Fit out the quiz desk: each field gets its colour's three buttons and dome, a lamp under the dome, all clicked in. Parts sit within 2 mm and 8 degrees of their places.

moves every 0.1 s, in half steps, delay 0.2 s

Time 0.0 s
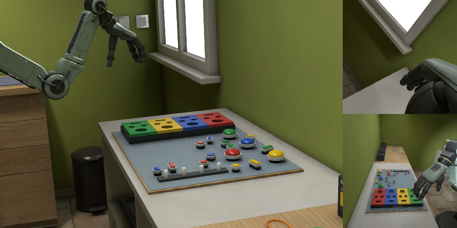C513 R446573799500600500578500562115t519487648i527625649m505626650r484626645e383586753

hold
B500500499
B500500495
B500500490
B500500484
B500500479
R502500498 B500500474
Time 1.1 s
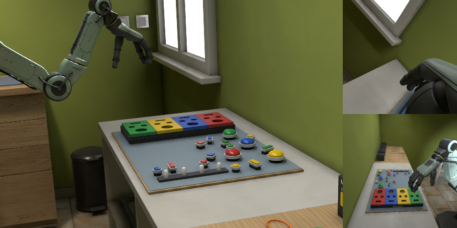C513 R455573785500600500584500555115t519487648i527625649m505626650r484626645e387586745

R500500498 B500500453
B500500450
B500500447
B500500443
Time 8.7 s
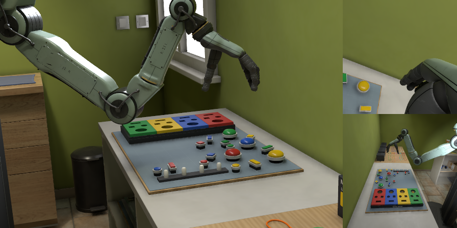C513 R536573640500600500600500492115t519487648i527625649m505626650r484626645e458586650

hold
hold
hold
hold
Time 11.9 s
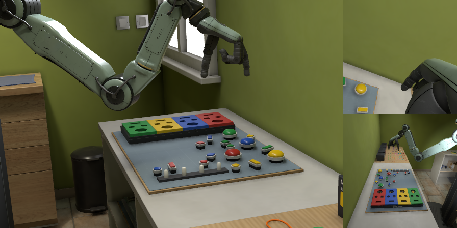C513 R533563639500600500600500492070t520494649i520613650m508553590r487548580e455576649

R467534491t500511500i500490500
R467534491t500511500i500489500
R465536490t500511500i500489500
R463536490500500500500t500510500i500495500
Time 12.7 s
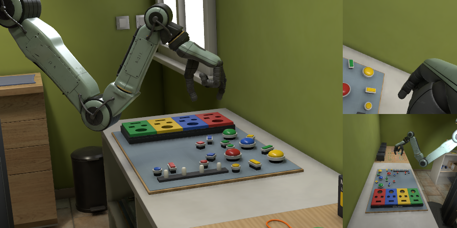C513 R518579634501600500600499492032t520521649i520591650m508553590r487548580e439591649

R460532489t500503500i500500501m500500501r500500501
R461530489500500500500t500495502i499510502m500500502
R460530487t500498501
R460530487
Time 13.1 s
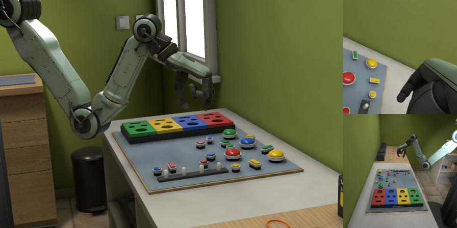C513 R510586632501600500600499492023t520526648i520583649m508552589r487549579e430597649

R458528488
R456526488500502500500
R452526485
R448528485
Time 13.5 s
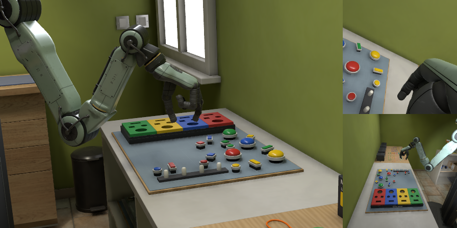C513 R501592629501600500600499492027t520524649i520588650m508552590r487548580e421602650

R458526488
R473522492
R488514497
R496506499
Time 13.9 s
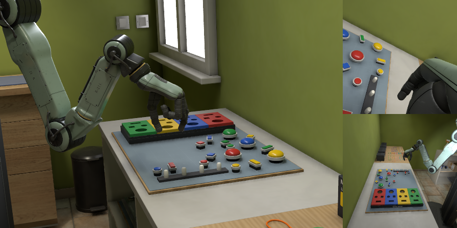C513 R491598626502600500600498491027t520524649i520588650m508552590r487548580e410606652

hold
hold
R500502500
R499510504
R496524505
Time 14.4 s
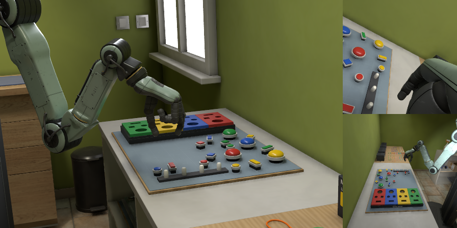C513 R489600626501600500600498491027t520524649i520588650m508552590r487548580e408607653

R493548509
R492568512
R493570510
R496564507
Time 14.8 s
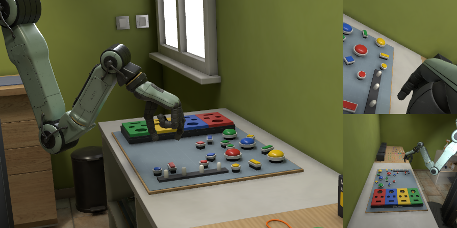C513 R488606627501600500600499491027t520524649i520588650m508552590r487548580e404609656

R497548503
R498528501
R500512500
hold
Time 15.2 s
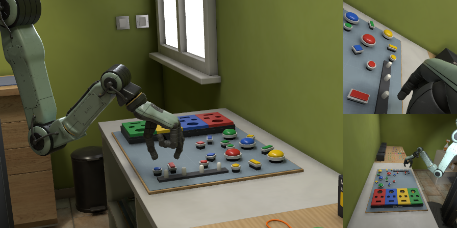C513 R487620628501600500600499491027t520524649i520588650m508552590r487548580e395611662

hold
hold
R500508500t500506500i500496500
R500518500t500507500i500494500
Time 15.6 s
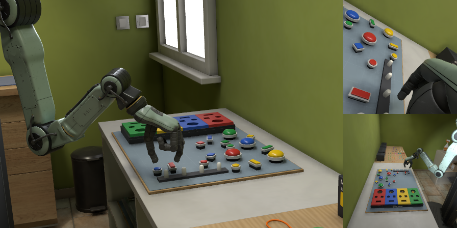C513 R487621628501600500600499491027t520524649i520588650m508552590r487548580e394611662

R499524502t500507500i500494500
R499528502t500506500i501494500
R500528500t500505500i501494500
R498524499t500505500i501494500
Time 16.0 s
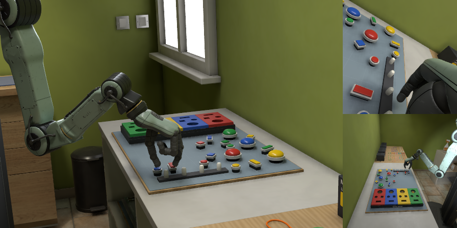C513 R487625629501600500600499491017t520532649i520582650m508552590r487548580e392612663

R500518500t500505500i500494500
R500512500t499505500i500494500
Rt499505500i500494500
Rt500506500i501494500
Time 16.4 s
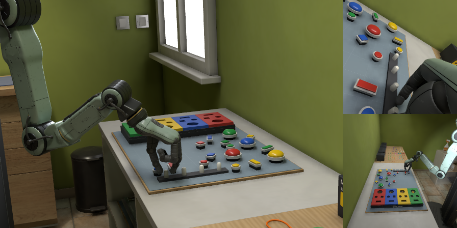C513 R487630629501600500600499491007t520538649i521575650m508552590r487548580e389612665

R500500500t500506500i501494500
Rt501505498i501495498m500500499r500500499
Rt501509496i501490496m500500496r500500497
Rt501513495i502487495r500500496
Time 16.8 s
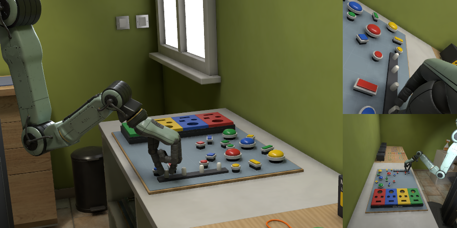C513 R487630628501600500600498491001t519542650i521571651m508552590r487548580e389612665

Rm500500496r500500496
Rm500500496r500500497
R500496500t502513496m500500496r500500497
R500486500m500500496r500500497
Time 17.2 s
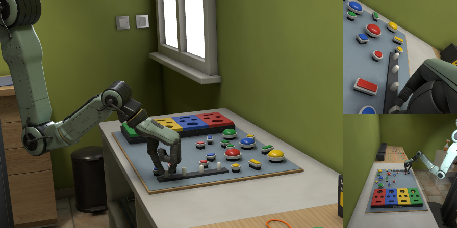C513 R487631628501600500600499491000t519542649i521570650m508553585r487548575e389612665

R499470504i502487496m500500496r500501497
R498452516m500500496r500501497
R493442533500498500500
R487452563500494500500m500501497r500501497
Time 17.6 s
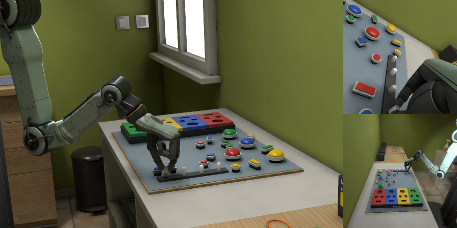C513 R487626629502600500600498491000t519542648i521570650m508553580r487549571e390612664

R481468590500492500500
R477484604502490501500
R476494608502486501500r500502499
R476500608502484501500
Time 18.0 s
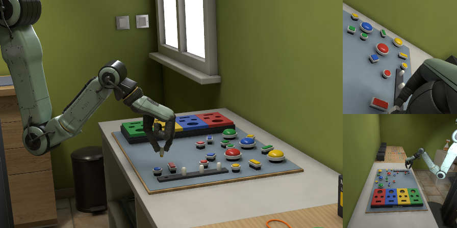C513 R484617645502600499600498495000t519542649i521570650m508554576r487550568e389612666

R479502606502484501500
R479502606502484501500
R478500608502484501500
R476502608502482501500
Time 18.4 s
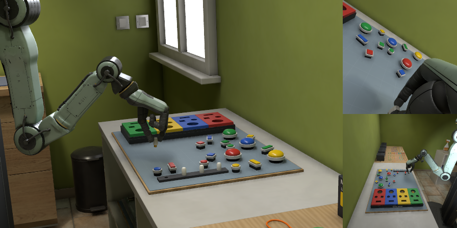C513 R479616668502600500600498506000t519542649i521570650m508554576r487552567e381613670

R477502606502482501500
R479500606502484501500
R478500608502484501500
R478502608502484501500
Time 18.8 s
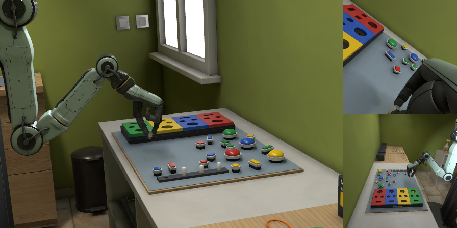C513 R473616692502600499598498519000t519542649i521570650m508554576r487552567e377613670

R478502608502486501500
R479500606502488501500
R479500604502490501500
R480504594502494501500
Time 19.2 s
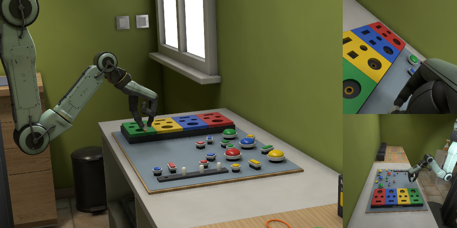C513 R468616715502600500596498529000t519542649i521570650m508554576r487552567e380613670

R482508578502496501500
R490514551
R495516526
R497510510
